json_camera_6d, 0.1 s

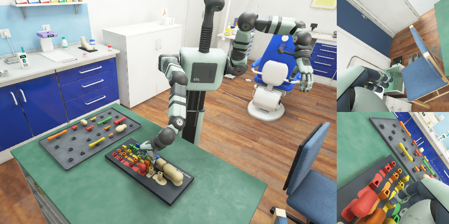R -102 219 960, -5 84 53, -81 -35 47, 38, tips 13 1 104, 12 68 106, 5 36 58, -9 35 51. L 577 -123 931, -5 84 54, -5 -54 84, 81, tips 13 10 103, 18 -89 104, 3 -89 105, -11 -90 102. Base. Camera 796, 5 -84 -54
{"right": {"position": [-0.102, 0.219, 0.960], "rotation": [-0.584, 0.408, -0.701, -0.810, -0.346, 0.473], "gripper": 0.038, "thumb": [0.013, 0.001, 0.104], "index": [0.012, 0.068, 0.106], "middle": [0.005, 0.036, 0.058], "ring": [-0.009, 0.035, 0.051]}, "left": {"position": [0.577, -0.123, 0.931], "rotation": [-0.998, -0.019, -0.067, -0.046, -0.544, 0.838], "gripper": 0.081, "thumb": [0.013, 0.010, 0.103], "index": [0.018, -0.089, 0.104], "middle": [0.003, -0.089, 0.105], "ring": [-0.011, -0.090, 0.102]}, "base": [0.000, 0.000, 0.000]}

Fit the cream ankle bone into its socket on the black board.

{"right": {"position": [-0.122, 0.184, 0.981], "rotation": [-0.588, 0.407, -0.699, -0.807, -0.350, 0.476], "gripper": 0.037, "thumb": [0.012, 0.005, 0.104], "index": [0.012, 0.071, 0.105], "middle": [0.005, 0.036, 0.061], "ring": [-0.008, 0.034, 0.055]}, "left": {"position": [0.578, -0.124, 0.932], "rotation": [-0.998, -0.020, -0.067, -0.046, -0.542, 0.839], "gripper": 0.081, "thumb": [0.013, 0.010, 0.103], "index": [0.018, -0.089, 0.104], "middle": [0.003, -0.089, 0.105], "ring": [-0.011, -0.090, 0.102]}, "base": [0.000, 0.000, 0.000]}
